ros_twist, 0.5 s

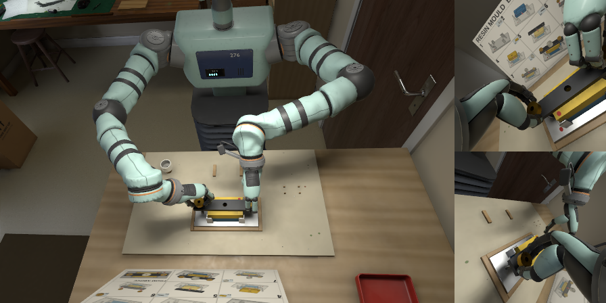R 572 -72 981, 0 0 -100, -29 96 0, 24, tips 13 21 104, 20 58 106, 6 57 105. L 568 71 981, -1 -1 -100, -99 -11 1, 25, tips 13 -22 104, 20 -58 105, 6 -61 106. Base. Camera 907 63 1683, -59 -7 -81, -2 100 -7

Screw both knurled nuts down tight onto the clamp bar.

right_twist: {linear: {x: -0.002, y: -0.001, z: 0.001}, angular: {x: -0.02, y: -0.01, z: -1.76}}
right_gripper: {position: 0.004}
right_thumb: {thumb_x: 0.008, thumb_y: 0.067, thumb_z: -0.033}
right_index: {index_x: -0.004, index_y: -0.043, index_z: -0.014}
right_middle: {middle_x: -0.003, middle_y: -0.029, middle_z: -0.016}
left_twist: {linear: {x: -0.001, y: 0.001, z: 0.001}, angular: {x: 0.00, y: 0.00, z: -1.75}}
left_gripper: {position: 0.003}
left_thumb: {thumb_x: 0.010, thumb_y: -0.072, thumb_z: -0.037}
left_index: {index_x: -0.005, index_y: 0.040, index_z: -0.016}
left_middle: {middle_x: -0.002, middle_y: 0.042, middle_z: -0.018}
cmd_vel: {linear: {x: 0.000, y: 0.000}, angular: {z: 0.000}}
